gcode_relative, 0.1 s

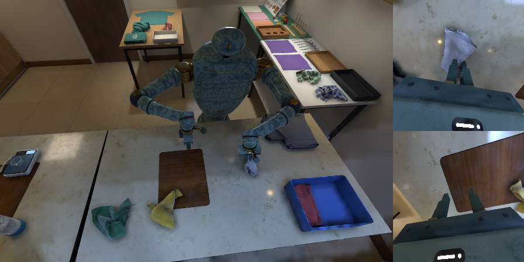R 459 -241 150, 0 0 -100, 100 1 0, 44. L 557 90 99, 3 18 -98, -9 -98 -18, 9. Base. Camera 1016 -236 981, -61 5 -79, 8 100 -1

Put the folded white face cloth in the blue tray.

T2 G91 G1 X-0.1 Y1.2 Z3.5 A-0.2 B0.2 C-0.7 S4.3
